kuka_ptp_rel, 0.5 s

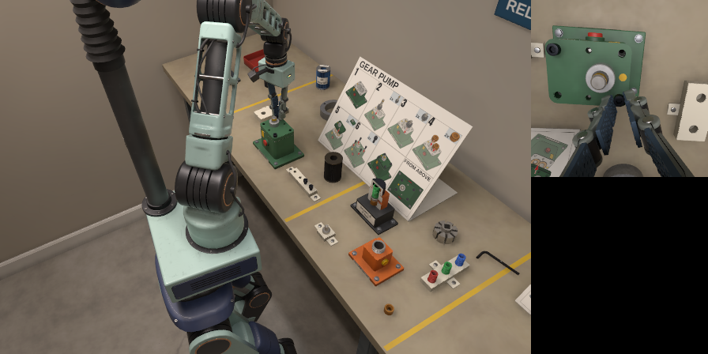R joints -51 30 -1 98 1 52 23, 353 392 980, 0 0 -100, -45 89 0, 19. Torso joints 382. Base. Camera -48 -648 1805, 22 67 -71, 93 -37 -6

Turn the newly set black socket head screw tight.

PTP_REL {A1 -0.01, A2 -0.91, A3 0.02, A4 -0.43, A5 -0.06, A6 1.32, A7 0.08}
GRIP(19.9)
